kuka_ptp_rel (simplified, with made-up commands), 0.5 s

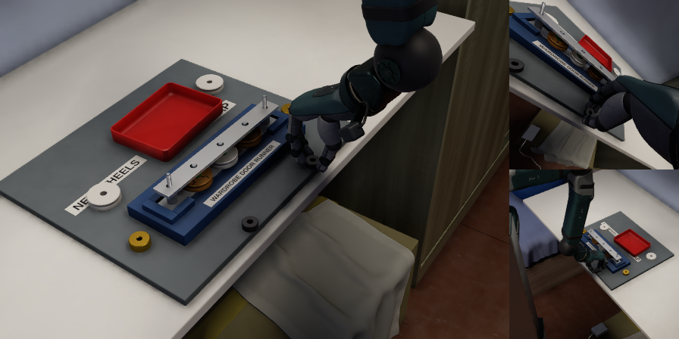R joints 71 82 115 -55 0, 201 -373 27, 1 -3 -100, 32 -95 3, 15, tips 15 31 125, 24 60 126, 6 62 125. Torso joints 937. Base. Camera 600 249 639, -34 -68 -65, -88 47 -3

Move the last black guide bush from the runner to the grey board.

GRIP(30.6)
SET_thumb({thumb_x -0.2, thumb_y -10.1, thumb_z 0.3})
SET_index({index_x 0.2, index_y 11.6, index_z 0.2})
SET_middle({middle_x -0.3, middle_y 8.1, middle_z 0.4})
